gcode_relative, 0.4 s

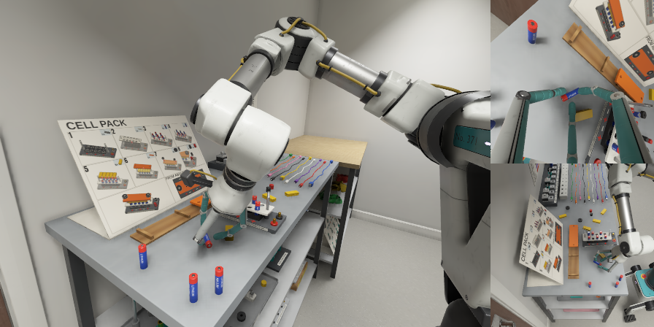R 511 7 28, 47 -28 -84, -11 -96 25, 29, tips 0 -21 200, 18 10 200, -18 10 199. Base. Camera 278 393 325, 35 -90 -27, -93 -37 5

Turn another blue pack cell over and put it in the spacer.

G91 G1 X6.7 Y-7.7 Z6.5 A22.4 B15.0 C24.0 S28.8
M100 (base) 0.1 -0.3 0.0
